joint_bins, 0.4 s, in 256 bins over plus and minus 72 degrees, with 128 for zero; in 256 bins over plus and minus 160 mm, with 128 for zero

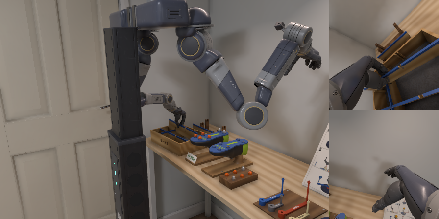R joints 49 44 -23 106 58 -90 18, 520 -267 514, 23 54 -81, 97 -7 23, 96, tips 15 -12 123, 21 106 124, 4 106 125, -13 107 122, -28 104 102. L joints -23 -19 49 92 15 -37 -19, 358 426 109, 2 23 -97, -98 -21 -6, 0, tips 16 -38 124, 25 -52 125, 7 -53 124, -10 -43 56, -22 -41 51. Torso joints 763. Base. Camera -432 -1042 664, 41 87 -26, 90 -43 -4

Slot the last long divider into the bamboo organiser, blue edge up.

128 128 128 128 128 128 128 255 128 128 128 128 128 128 128 128 128 128 128 128 128 128 128 127 129 128 124 128 131 127 0 128 128 128 128 128 128 128 128 128 128 128 128 128 128 128 128 128 128 128
